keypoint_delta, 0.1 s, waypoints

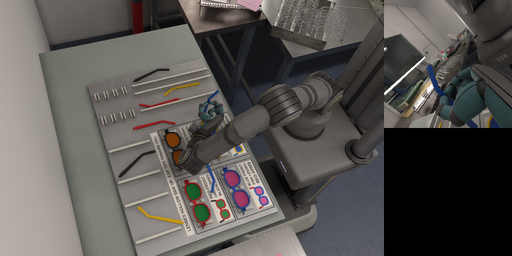R 133 960 690, -27 0 96, 96 7 27, 0, tips 16 29 91, 17 45 92, 5 38 52. Base. Camera 1088, 7 85 52, 100 -9 0

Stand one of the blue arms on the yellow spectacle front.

R500502499496497499496496500t501506497i501494497m500500501 B500500500
